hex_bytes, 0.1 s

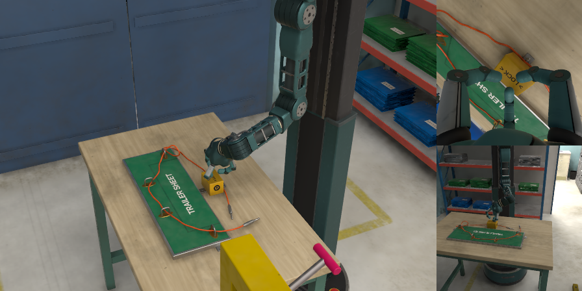R -20 1256 1696, -23 93 30, 48 37 -79, 28, tips 0 -23 137, 19 11 136, -19 11 137. Base. Camera 2148, 0 56 83, 100 0 0

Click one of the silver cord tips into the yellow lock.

7D49247A17ED7CF7B9CF9800800800800800800800800800800800800
